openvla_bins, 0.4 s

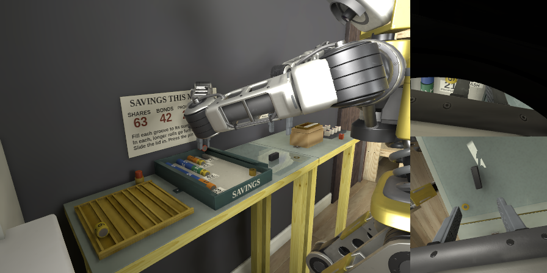R 284 -24 863, 6 97 25, -65 -15 74, 61. L -6 33 877, 1 95 31, 77 -20 61, 24. Base. Camera 1125, -5 -97 -25

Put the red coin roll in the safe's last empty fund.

128 128 128 128 128 128 141 127 136 133 128 129 128 0 128 128 128
